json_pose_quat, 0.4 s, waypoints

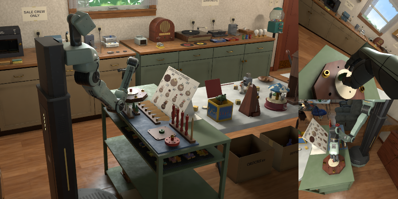R 547 446 907, 3 11 -99, 26 96 11, 30, tips 19 32 149, 30 80 150, 8 81 149, -13 48 80. Base. Camera -529 -1707 1772, 47 79 -38, 86 -51 1
{"arm": {"position": [0.547, 0.446, 0.907], "rotation": [0.007, 0.132, 0.990, 0.055], "gripper": 0.030, "thumb": [0.019, 0.032, 0.149], "index": [0.030, 0.080, 0.150], "middle": [0.008, 0.081, 0.149], "ring": [-0.013, 0.048, 0.080]}, "base": [0.000, 0.000, 0.000]}

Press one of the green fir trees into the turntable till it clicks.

{"arm": {"position": [0.547, 0.445, 0.887], "rotation": [0.008, 0.132, 0.990, 0.056]}}
